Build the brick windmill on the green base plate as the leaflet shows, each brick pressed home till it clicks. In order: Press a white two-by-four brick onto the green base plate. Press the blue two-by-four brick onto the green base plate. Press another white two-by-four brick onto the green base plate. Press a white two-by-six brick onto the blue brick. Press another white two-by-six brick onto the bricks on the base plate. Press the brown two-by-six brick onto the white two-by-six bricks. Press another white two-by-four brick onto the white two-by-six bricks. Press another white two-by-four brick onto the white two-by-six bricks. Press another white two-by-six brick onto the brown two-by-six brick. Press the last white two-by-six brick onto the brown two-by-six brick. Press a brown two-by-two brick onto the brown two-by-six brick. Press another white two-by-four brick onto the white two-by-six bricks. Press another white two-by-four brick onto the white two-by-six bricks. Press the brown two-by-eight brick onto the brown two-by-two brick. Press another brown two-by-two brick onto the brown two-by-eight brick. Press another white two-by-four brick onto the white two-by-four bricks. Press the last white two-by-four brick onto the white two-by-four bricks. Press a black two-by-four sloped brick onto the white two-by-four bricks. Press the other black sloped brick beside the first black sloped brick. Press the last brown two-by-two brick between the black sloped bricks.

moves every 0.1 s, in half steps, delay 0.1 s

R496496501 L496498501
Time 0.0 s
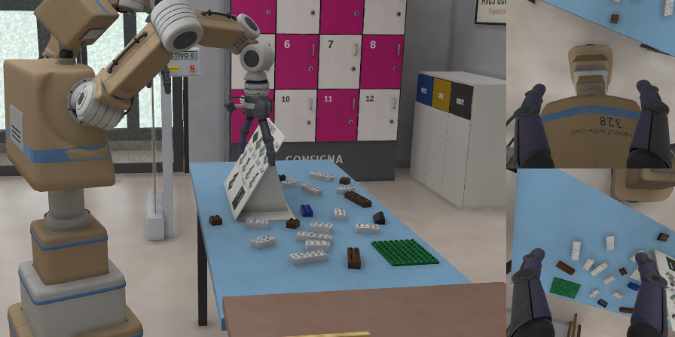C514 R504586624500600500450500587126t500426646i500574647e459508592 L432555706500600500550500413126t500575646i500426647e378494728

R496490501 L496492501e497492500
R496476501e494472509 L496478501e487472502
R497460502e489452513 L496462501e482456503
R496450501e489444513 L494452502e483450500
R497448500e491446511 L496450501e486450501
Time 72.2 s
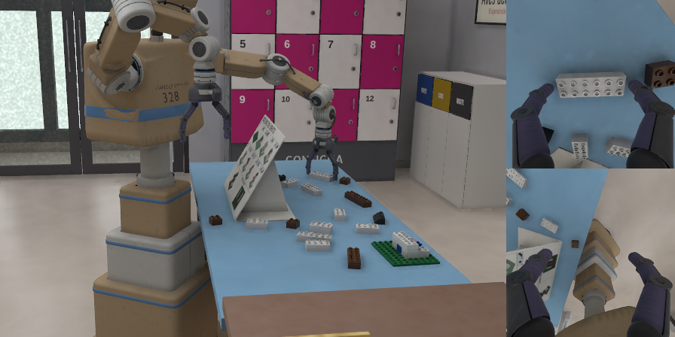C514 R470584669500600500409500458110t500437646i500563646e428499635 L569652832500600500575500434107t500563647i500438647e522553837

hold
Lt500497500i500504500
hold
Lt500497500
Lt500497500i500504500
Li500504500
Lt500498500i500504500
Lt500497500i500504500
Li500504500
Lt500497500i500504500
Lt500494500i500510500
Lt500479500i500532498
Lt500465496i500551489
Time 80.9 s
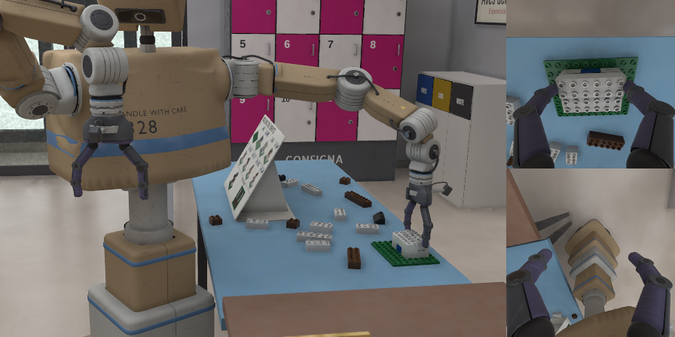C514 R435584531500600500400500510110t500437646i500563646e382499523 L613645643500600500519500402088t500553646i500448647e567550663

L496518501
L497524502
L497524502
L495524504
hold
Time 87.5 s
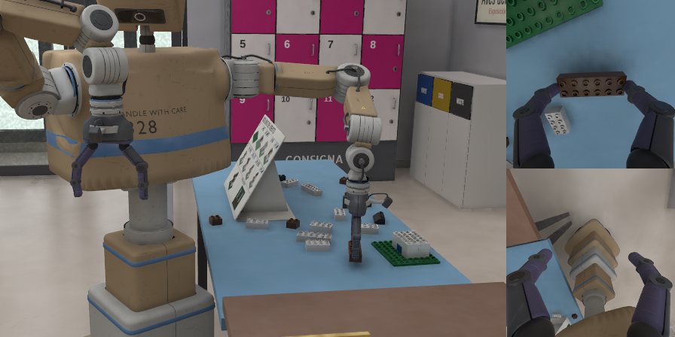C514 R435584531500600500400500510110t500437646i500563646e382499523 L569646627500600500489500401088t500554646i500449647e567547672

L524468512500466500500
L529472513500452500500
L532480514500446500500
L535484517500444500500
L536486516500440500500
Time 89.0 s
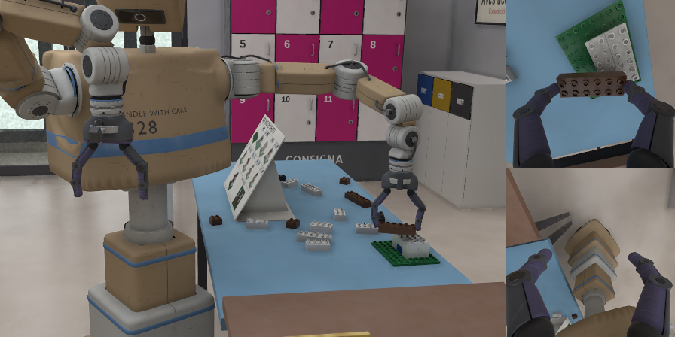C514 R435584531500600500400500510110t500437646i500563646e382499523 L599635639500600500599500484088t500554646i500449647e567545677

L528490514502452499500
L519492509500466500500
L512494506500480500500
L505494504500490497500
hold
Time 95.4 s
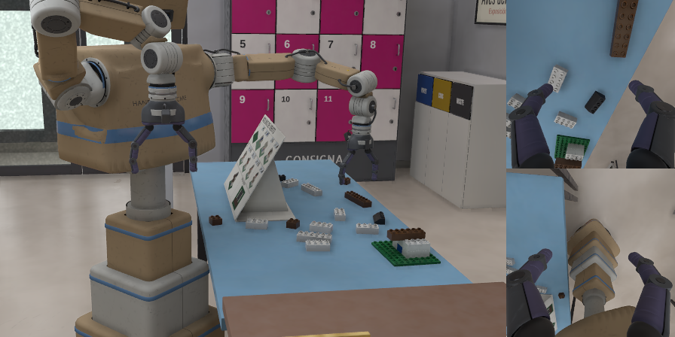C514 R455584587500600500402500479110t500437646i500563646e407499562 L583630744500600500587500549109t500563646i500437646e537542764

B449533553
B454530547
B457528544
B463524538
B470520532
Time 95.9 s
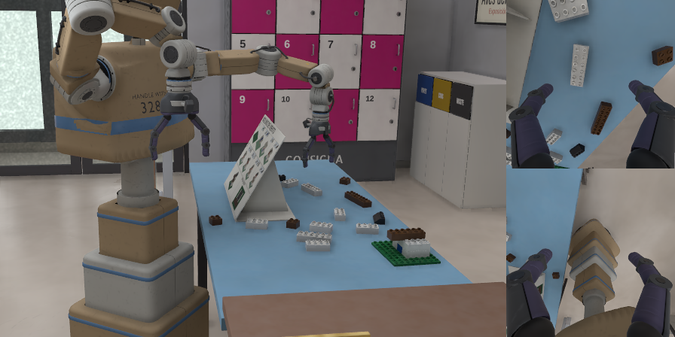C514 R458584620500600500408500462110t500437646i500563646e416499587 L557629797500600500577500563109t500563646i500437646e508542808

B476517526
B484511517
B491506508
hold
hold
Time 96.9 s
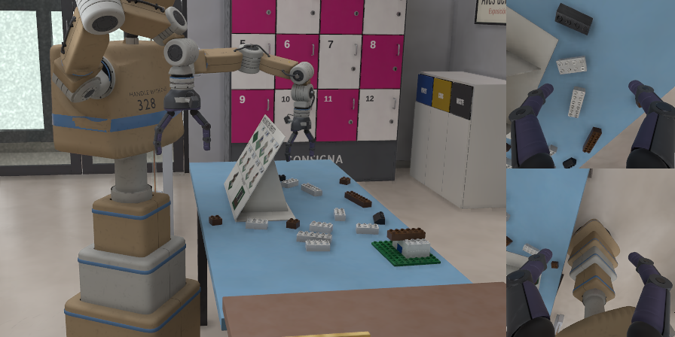C514 R458584630500600500410500457110t500437646i500563646e417499596 L545631811500600500573500569102t500560646i500441646e496543823

L447542474500488500500t500490500i500513500
L455536476500488500500t500495500i500506500
L474520484t500496500i500504500
Lt500503501i500506501
Lt500491501i500523498
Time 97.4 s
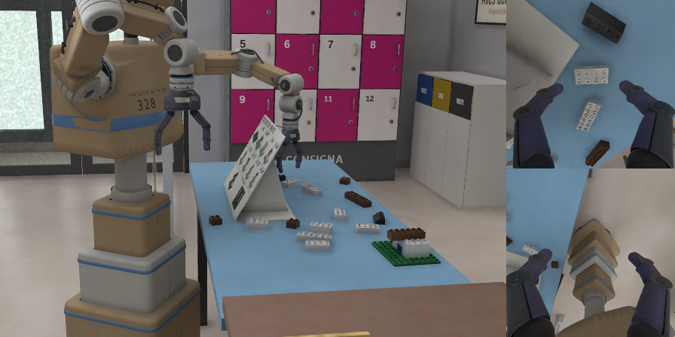C514 R458584630500600500410500457110t500437646i500563646e417499596 L536640807500600500567500574079t500549646i500453646e492546827

L497496500t500499500i500504500
L497502500t500498499i500494500
L502522499
L506544498498498501500
L503548498
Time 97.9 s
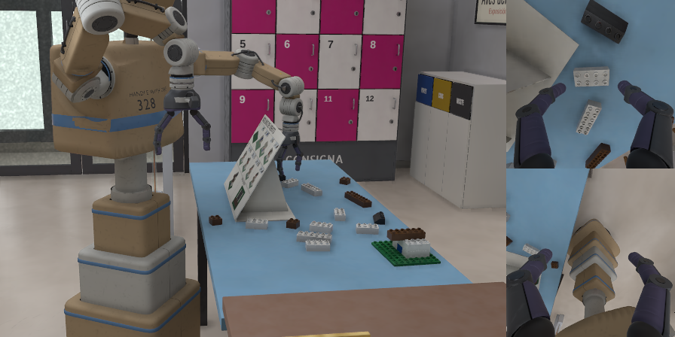C514 R458584630500600500410500457110t500437646i500563646e417499596 L537645807500600500567501574076t500547646i500454647e494548825

L499542498
L497524500
L497512500
hold
hold
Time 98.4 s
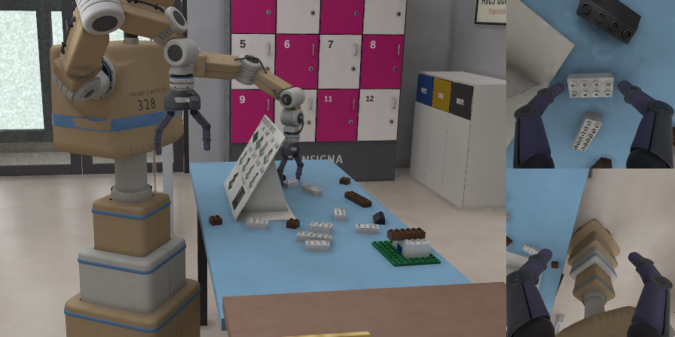C514 R458584630500600500410500457110t500437646i500563646e417499596 L537652806500600499567501574077t500547646i500454647e495552823

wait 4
L497496500
hold
hold
Lt500495500i500505500
hold
Lt500495500i500505500
Lt500495500i500505500
Lt500495500i500505500
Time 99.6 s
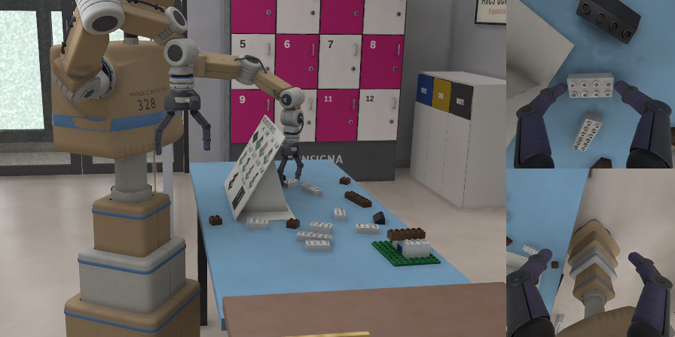C514 R458584630500600500410500457110t500437646i500563646e417499596 L537652807500600499567501574066t500542646i500459647e495552823

Lt500495500i500505500
Lt500495500i500505500
Lt500494500i500510499
Lt500480496i500530493
Lt500468490i500547482
L497494500t500465488i500550478
L497480500502500499500t500463487i500551477
L498460504
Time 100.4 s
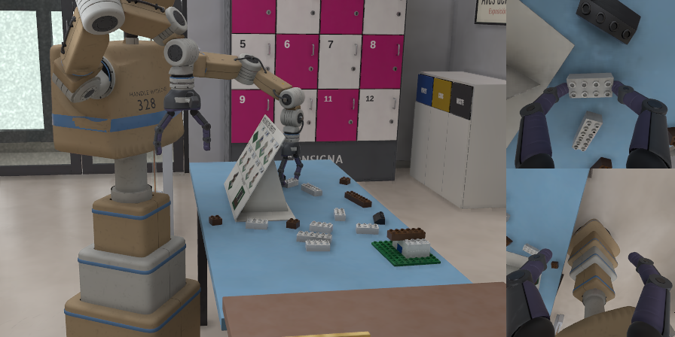C514 R458584630500600500410500457110t500437646i500563646e417499596 L537651807500600500567500574056t500536645i500463646e495551823

L503436515500504500500
L510422527500508500500
L515424541500512500500
L518434549500514500500
L515452541500512500500
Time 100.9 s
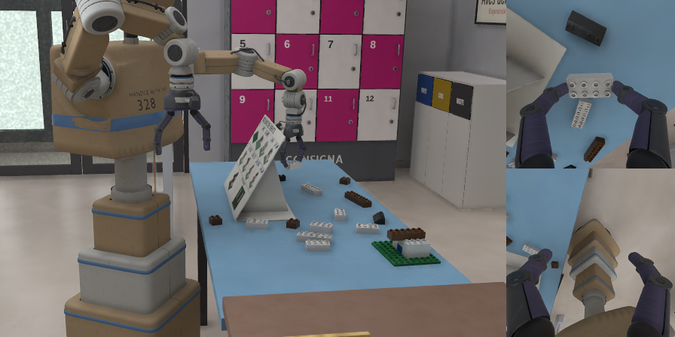C514 R458584630500600500410500457110t500437646i500563646e417499596 L541633815500600499573500569056t500536645i500463646e492544827

L510468527503508500500
L504484512503504500500
hold
L497496500
hold
hold
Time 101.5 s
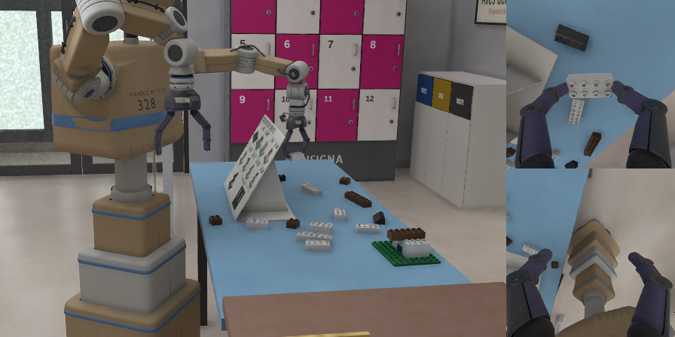C514 R458584630500600500410500457110t500437646i500563646e417499596 L543629819500600500575500566056t500536645i500463646e493543827

B503498497
B508495492
B514491487
B519487482
B525483476
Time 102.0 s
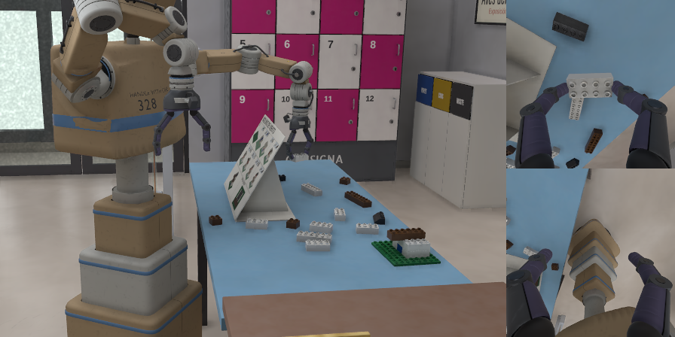C514 R459584626500600500409500459110t500437646i500563646e417499592 L547629813500600500577500564056t500536645i500463646e498543821

B530480471
B534477468
B537474464
B540471460
B543470458
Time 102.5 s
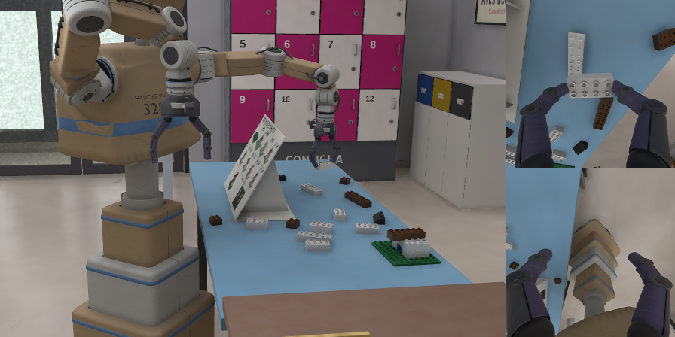C514 R459584601500600500404500471110t500437646i500563646e413499570 L571629776500600500584500554056t500536645i500463646e525543786

L496496498 B544469457
B546468455
B546468455
B544469457
B543469458
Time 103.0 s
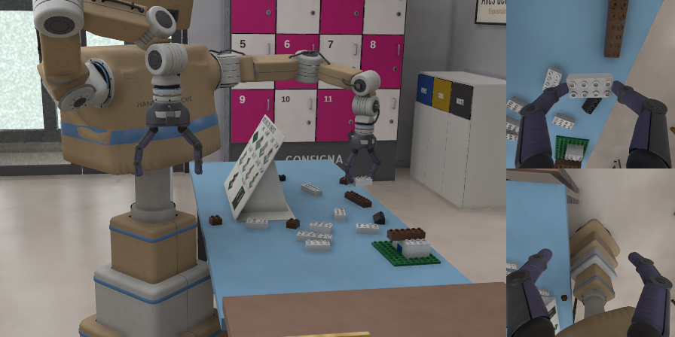C514 R456584568500600500401500487110t500437646i500563646e405499546 L594630722500600500592500539056t500536645i500463646e551543740

B541471460
B538474462
B534476466
B531478470
B527482474
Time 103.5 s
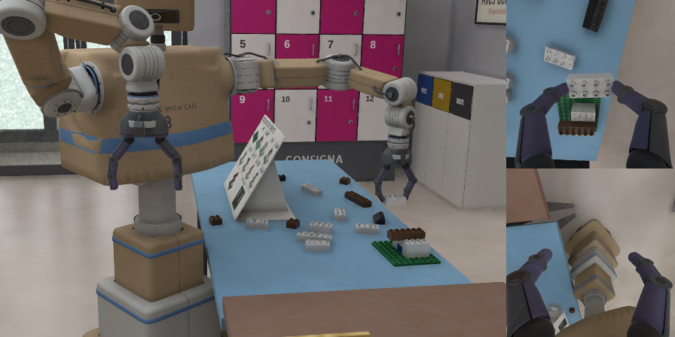C514 R448584542500600500400500501110t500437646i500563646e395499528 L607630674500600500597500526056t500536645i500463646e566543700

B522486479
B516489484
B510493490
B505497495
hold
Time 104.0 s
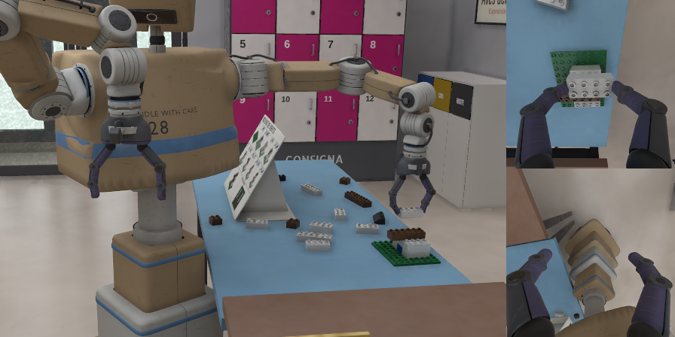C514 R443584530500600500400500508110t500437646i500563646e390499521 L610629652500600500598500520056t500536645i500463646e571543684

hold
hold
hold
hold
hold
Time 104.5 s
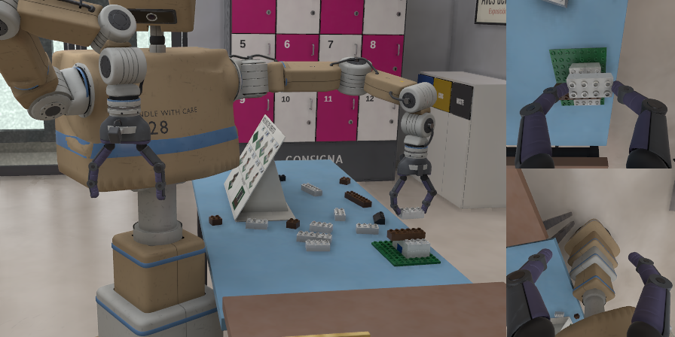C514 R443584530500600500400500508110t500437646i500563646e390499521 L610629652500600500598500520056t500536645i500463646e571543683

hold
L492502499
L486508498
L485514496
L488520497500500503500e502502489
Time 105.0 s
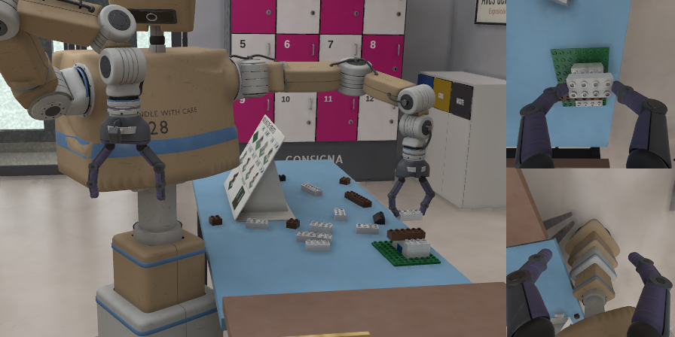C514 R443584530500600500400500508110t500437646i500563646e390499521 L608632652500600500598500520056t500536645i500463646e571544684

L492526499
L496526501500500500500
L497520500
L498512497
L498506497
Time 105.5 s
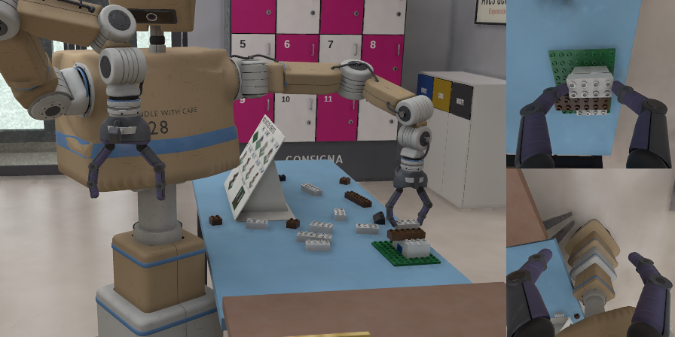C514 R443584530500600500400500508110t500437646i500563646e391499521 L608639651499600500598501520056t500536645i500463646e571545682

hold
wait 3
L497496500
L498498497
L498500497
L497502500
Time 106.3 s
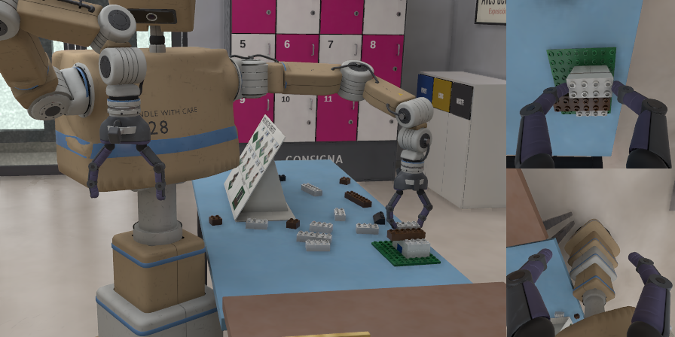C514 R443584530500600500400500508110t500437646i500563646e390499521 L608639651499600500598501520056t500536645i500463646e571546681

L497504500
L497506500
L497512500
L497520500
L496522501
